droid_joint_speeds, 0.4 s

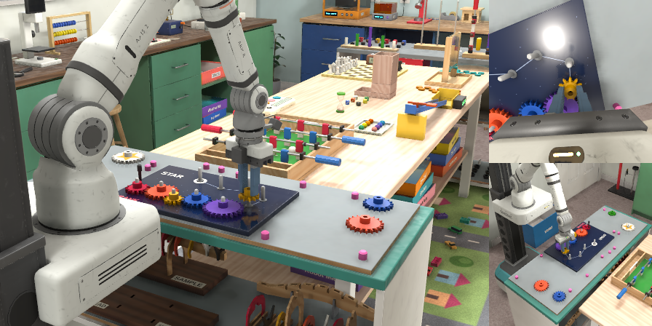R joints 12 39 116 0 25 0, 523 -95 72, 0 0 -100, -22 -98 0, 23. Torso joints 535. Base. Camera -703 -770 637, 82 46 -34, 49 -87 0

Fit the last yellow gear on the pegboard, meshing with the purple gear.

[0.00, 0.08, 0.00, 0.00, -0.08, 0.00, 1.00, 0.000, 0.000, 0.000, 0.000]
